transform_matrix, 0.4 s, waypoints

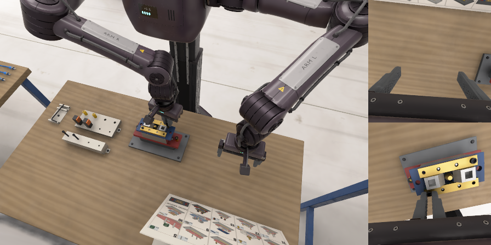R 351 84 149, 0 -1 -100, -15 -99 1, 9. L 423 362 172, 0 0 -100, 1 -100 0, 110. Base. Camera 709 287 857, -46 -18 -87, -31 95 -3
right matrix: 0.989 -0.148 0.000 0.351 -0.148 -0.989 -0.009 0.084 0.001 0.009 -1.000 0.149; gripper: 0.009
left matrix: 1.000 0.006 -0.001 0.423 0.006 -1.000 -0.001 0.362 -0.001 0.001 -1.000 0.172; gripper: 0.110
base: 0.000 0.000 0.000

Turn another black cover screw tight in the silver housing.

right matrix: 0.611 -0.792 -0.001 0.353 -0.792 -0.611 -0.007 0.089 0.005 0.005 -1.000 0.150; gripper: 0.019
